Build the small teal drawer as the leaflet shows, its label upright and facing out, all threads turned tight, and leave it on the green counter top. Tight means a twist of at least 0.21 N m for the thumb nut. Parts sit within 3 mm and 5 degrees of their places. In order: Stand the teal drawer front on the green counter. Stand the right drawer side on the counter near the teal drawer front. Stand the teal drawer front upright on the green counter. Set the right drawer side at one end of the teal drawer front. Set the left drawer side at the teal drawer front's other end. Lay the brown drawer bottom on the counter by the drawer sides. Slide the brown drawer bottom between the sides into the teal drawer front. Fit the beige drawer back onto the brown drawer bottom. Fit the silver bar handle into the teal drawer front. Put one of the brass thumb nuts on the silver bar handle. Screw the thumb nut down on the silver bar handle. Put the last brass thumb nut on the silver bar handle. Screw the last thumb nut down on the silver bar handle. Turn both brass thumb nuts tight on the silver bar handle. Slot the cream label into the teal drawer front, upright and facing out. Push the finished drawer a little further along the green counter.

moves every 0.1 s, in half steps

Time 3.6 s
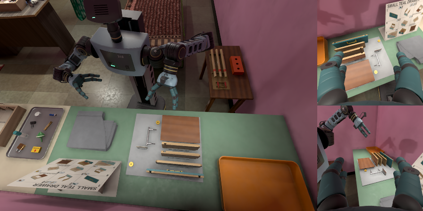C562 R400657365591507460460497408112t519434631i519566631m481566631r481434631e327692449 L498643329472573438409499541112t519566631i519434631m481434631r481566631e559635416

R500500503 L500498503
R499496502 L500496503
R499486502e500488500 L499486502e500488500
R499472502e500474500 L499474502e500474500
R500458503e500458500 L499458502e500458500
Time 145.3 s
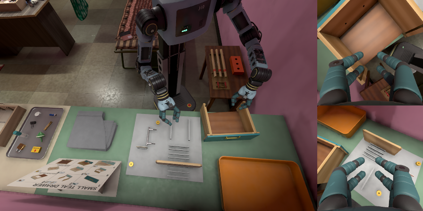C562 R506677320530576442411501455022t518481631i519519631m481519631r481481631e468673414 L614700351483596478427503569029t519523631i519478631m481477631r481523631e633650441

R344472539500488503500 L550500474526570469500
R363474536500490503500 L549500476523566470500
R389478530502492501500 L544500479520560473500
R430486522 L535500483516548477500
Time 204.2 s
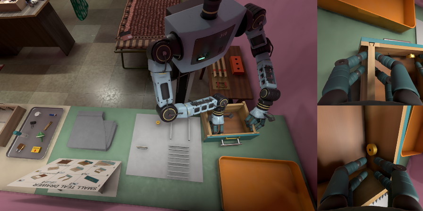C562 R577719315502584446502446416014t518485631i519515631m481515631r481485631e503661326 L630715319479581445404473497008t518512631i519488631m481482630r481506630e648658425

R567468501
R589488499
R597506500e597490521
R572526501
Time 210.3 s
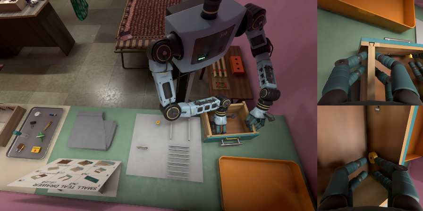C562 R582722315503584446502446416015t518485631i519517631m481515631r481485631e507662328 L630715319479580444404473497008t519512631i519488631m481482630r481506630e648658425

R469500500e478496489
R467502501
R480482502
R500460503i500499500
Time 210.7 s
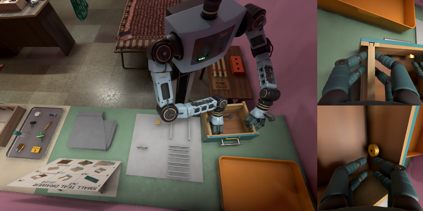C562 R577722315502584446502446416012t518485631i519514631m481515631r481485631e503661326 L630715319479581445404473497008t519512631i519487631m481482630r481506630e648659425

R536456501i500501500
R568468500i500502500
R591488498
R597506500e596488523
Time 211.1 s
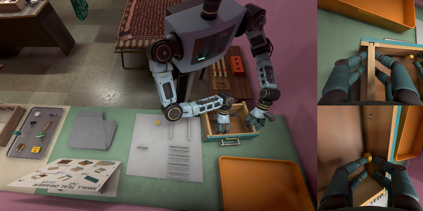C562 R585716315502584446502446416013t518485631i519515631m481515631r481485631e511660327 L630715319479581444404473497008t519512631i519487631m481482630r481506630e648659425

R572526501
R537540502
R497538503
R472524502
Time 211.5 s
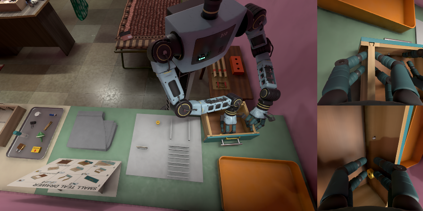C562 R595721315501584446502446416014t518485631i519515631m481515631r481485631e520660331 L630715319479580444404473497008t519512631i519487631m481482630r481506630e648658425

R470508501
hold
hold
Rm500498500
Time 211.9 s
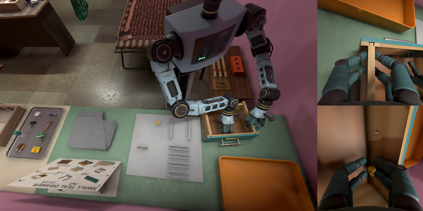C562 R591722316502584446503446416014t518485631i519515631m481517631r481485631e517660330 L630715319479580444404473497008t519512631i519488631m481482630r481506630e648658425

Rm500497500
hold
R488504498
R480500499m500496500
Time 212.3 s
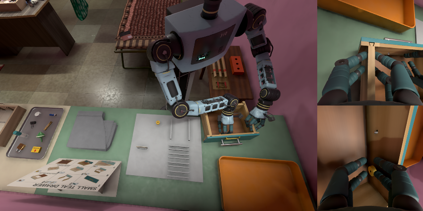C562 R591722315502584446503446416014t518485631i519515631m481517631r481485631e517661330 L630715319479580444404473497008t519512631i519488631m481482630r481506630e648658425

R469500500m500496499
R462504499
R457506501
R456504502
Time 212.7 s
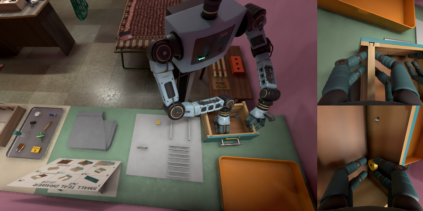C562 R585723315502584446503446416014t518485631i519515631m481513631r481485631e512661329 L630715319479581445404473497008t519512631i519487631m481482630r481506630e648658425

R462502502m500501500
R472502502
hold
R490504499i500498500
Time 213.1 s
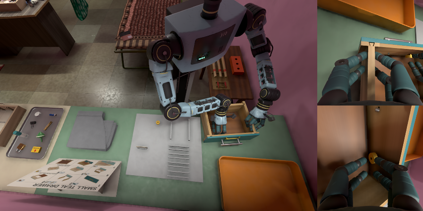C562 R582722316503584446502446416016t518485631i519517631m481514631r481485631e507662328 L630715319479580444404473497008t519512631i519488631m481482630r481506630e648658425

Ri500497500
hold
hold
R487500500i500496500
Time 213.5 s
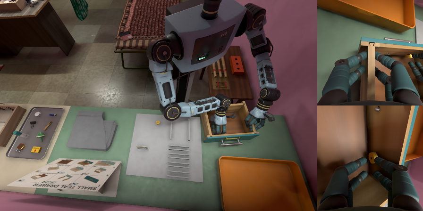C562 R582722315502584446502446416016t518485631i519517631m481514631r481485631e507662328 L630715319479580444404473497008t519512631i519488631m481482630r481506630e648658425

R476498501e485496490
R467500501i500496499 Li500536477r500464470
R467502501i500496499
R480482502i500496499
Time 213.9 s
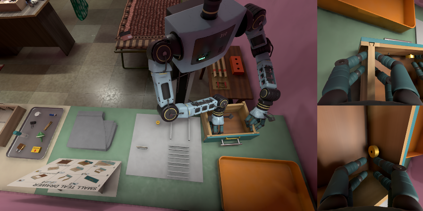C562 R577722315502584446502446416012t518485631i519514631m481514631r481485631e504661327 L630715319479581445404473497008t519512631i519487631m481482630r481506630e648658425

R500460500i500499500
R534456500i500501500
R567468498i500502500
R591490501
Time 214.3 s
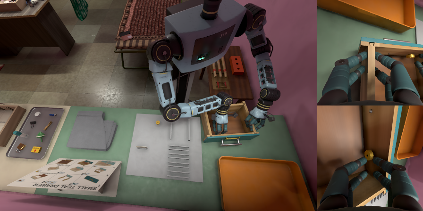C562 R583716315502584446502446416013t518485631i519514631m481514631r481485631e507661326 L630715319479581445404473497008t519512631i519487631m481482630r481506630e648658425

R597506500e597490521
R572526501
R537540500
R497536503
